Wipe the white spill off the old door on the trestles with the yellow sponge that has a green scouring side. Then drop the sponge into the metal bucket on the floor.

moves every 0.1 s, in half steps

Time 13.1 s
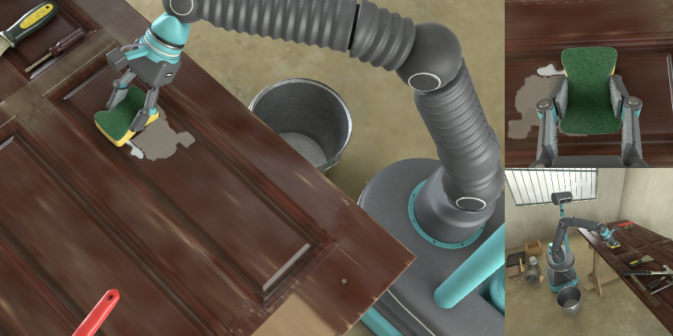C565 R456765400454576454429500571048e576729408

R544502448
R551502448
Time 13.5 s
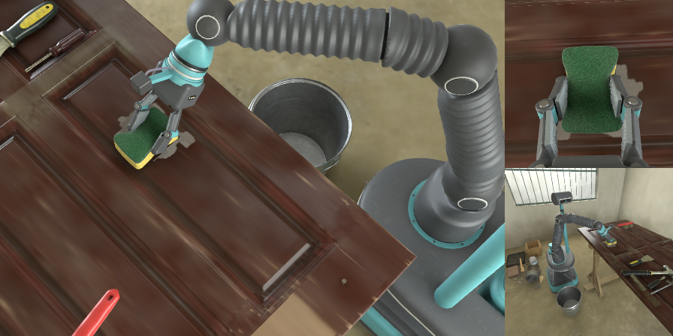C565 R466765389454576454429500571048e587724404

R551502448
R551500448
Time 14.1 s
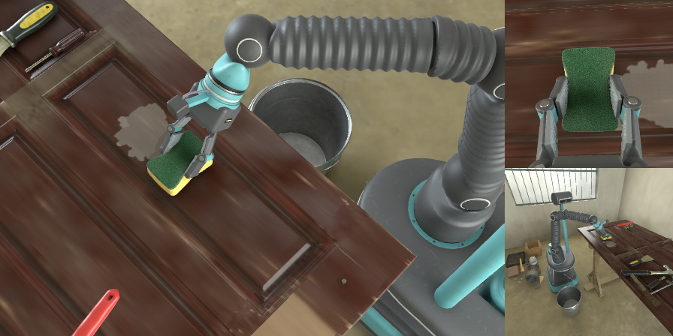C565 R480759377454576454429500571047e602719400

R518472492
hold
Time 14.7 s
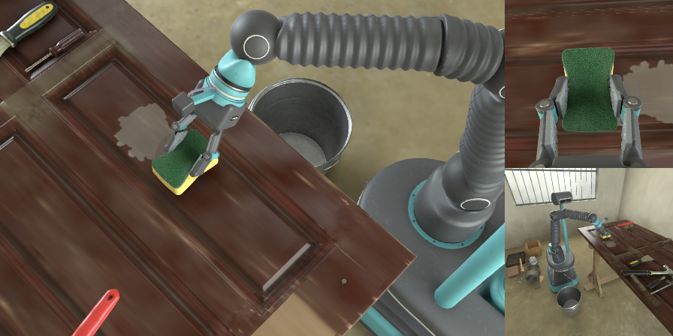C565 R482756377454576454429500571047e604719399

R512494519501502498500
R525490543502506494500
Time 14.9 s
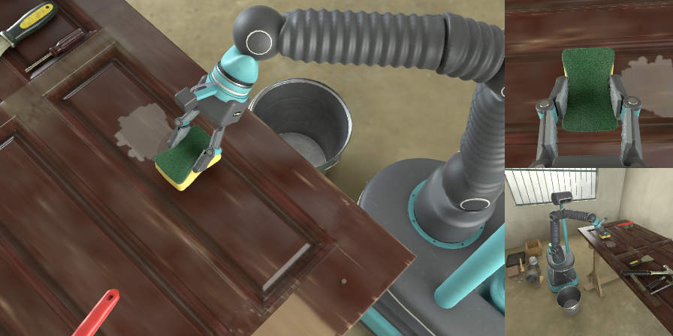C565 R483755379455577455430501572047e605719400

R538486567502512490500
R547486583503516486500
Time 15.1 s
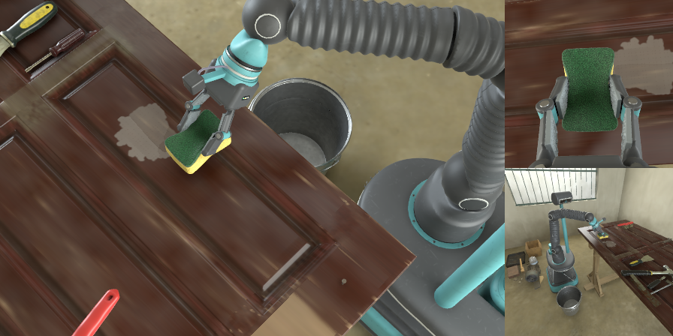C565 R488754387456579458434503575047e608718400

R554490592504518484500
R555494596504518482500
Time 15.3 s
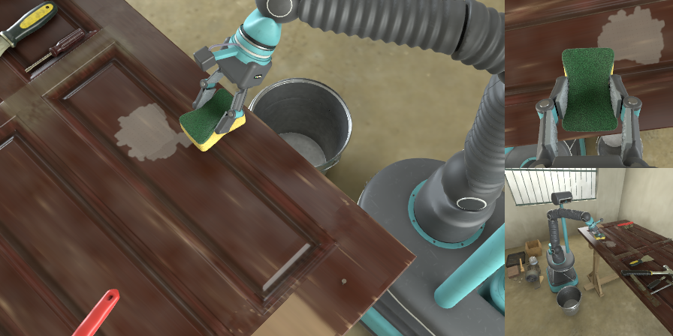C565 R494753397457582461439506579047e611718401

R557496597505520481500
R557504597506522479500
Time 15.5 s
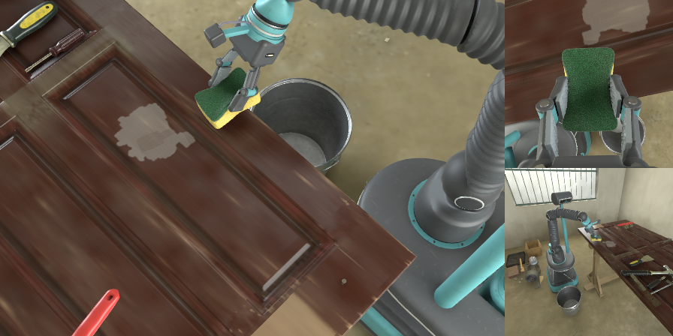C565 R500753408461585466446509584047e614718401

R558512598506522479500
R555528594506522479500
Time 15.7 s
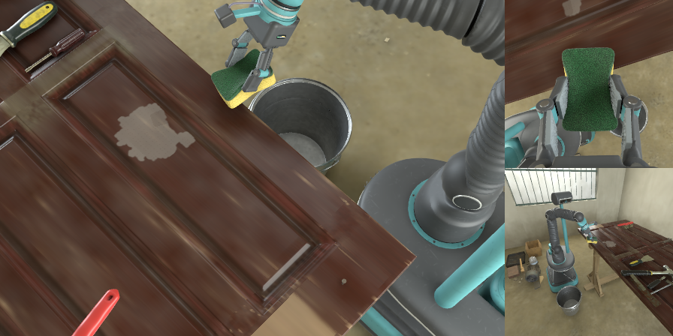C565 R506754418465589470453511588047e615718401

R551544588507522481500
R547560581507520481500
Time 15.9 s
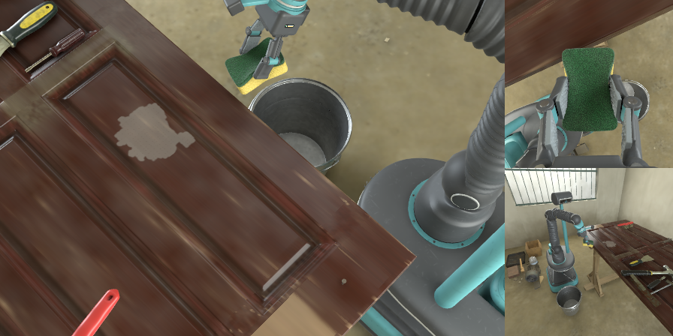C565 R511760427468591474461512591047e616718402

R545574571504518482500
R540586561504516484500
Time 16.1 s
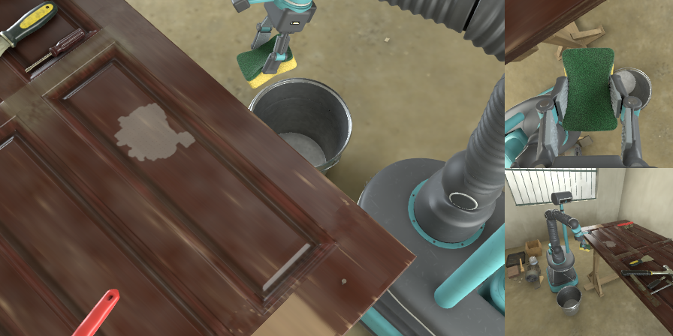C565 R516768434472593477468514594047e617718402

R534594553505514485500
R530598547505514487500
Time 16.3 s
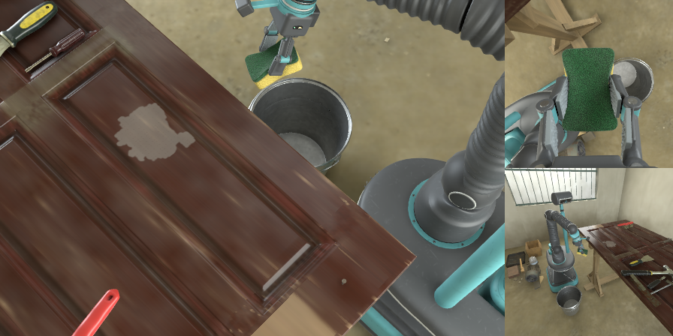C565 R519778440476595480474514595047e616718402

R527598542504514489500
R528598540504512489500
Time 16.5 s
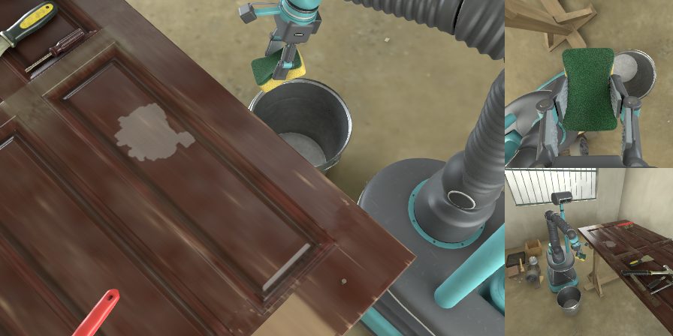C565 R522789444479596482479514597047e615718403

R527600542505512487500
R527600542504514489500
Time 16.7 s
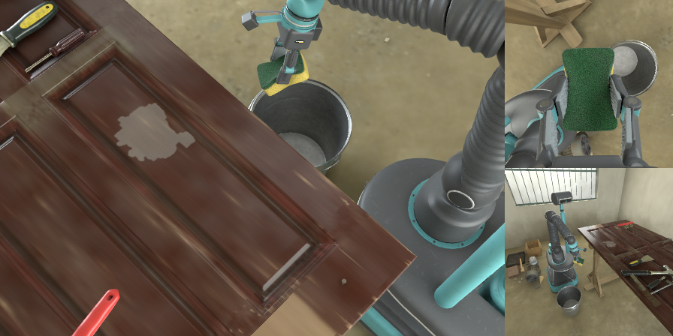C565 R525800448483597484484513598047e613718405

R528600540504514489500
R528598540504512489500
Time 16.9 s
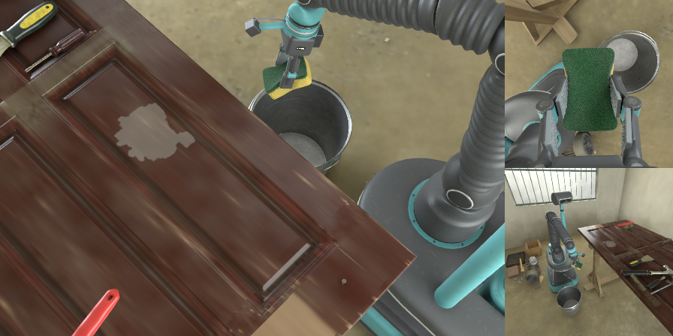C565 R528811453486598486489513599047e610719408

R528600540502512488500
R528598540502512488500
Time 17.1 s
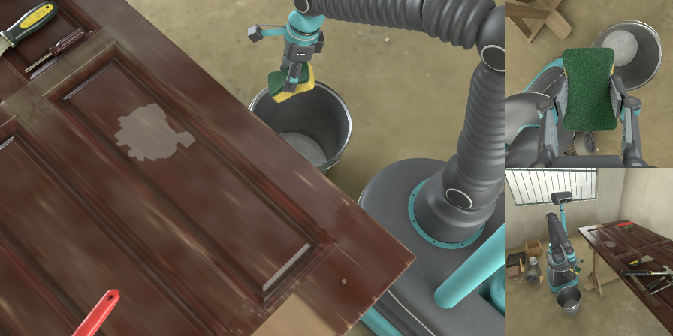C565 R531821457489598486494513599047e606719411

R528598540504514489500
R528598540504514489500
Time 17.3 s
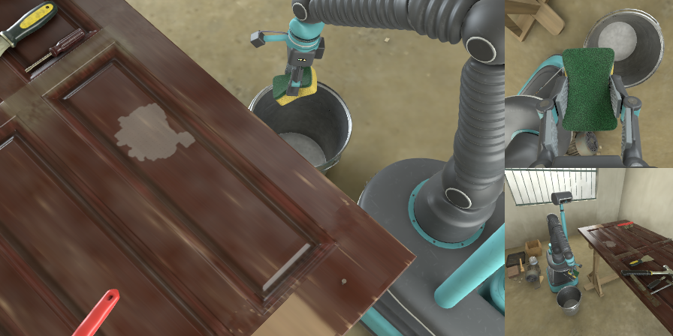C565 R534832461493599488500512599047e602721416

R528600540504512489500
R526600539504512489500
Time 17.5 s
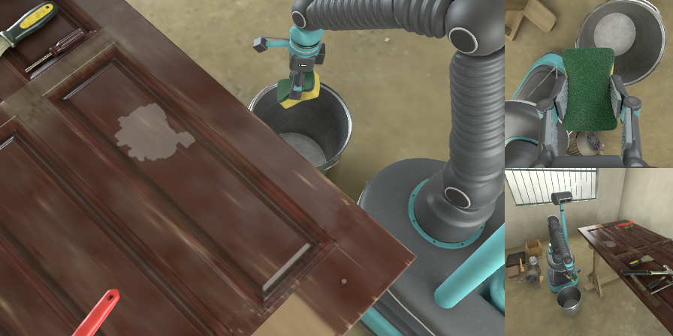C565 R537843466497599489505511599047e597723421

R526598539504512489500
R525598537503510491500
